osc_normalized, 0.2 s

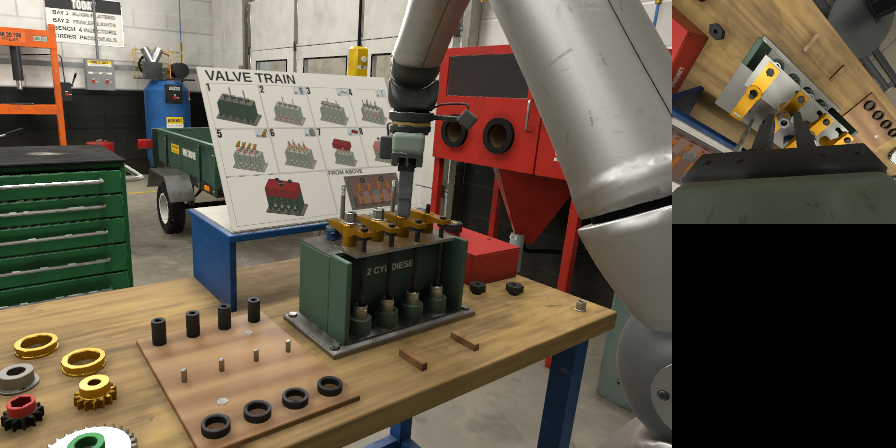R 540 -173 187, 0 0 -100, -72 69 0, 26. Base. Camera -55 367 366, 80 -54 -26, -55 -83 4

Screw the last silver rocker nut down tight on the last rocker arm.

[-0.022, -0.032, 0.125, 0.000, 0.000, 0.041, 0.53, 0.000, 0.000, 0.000]
